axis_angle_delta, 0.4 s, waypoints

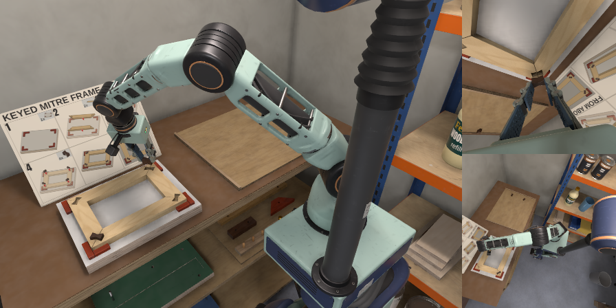R 567 248 109, 30 -28 -91, 70 72 1, 29. Base. Camera -281 518 732, 65 -46 -60, -60 -80 -4

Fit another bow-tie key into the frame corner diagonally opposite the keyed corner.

position: 0.0 0.0 -0.5; gripper: 1.9
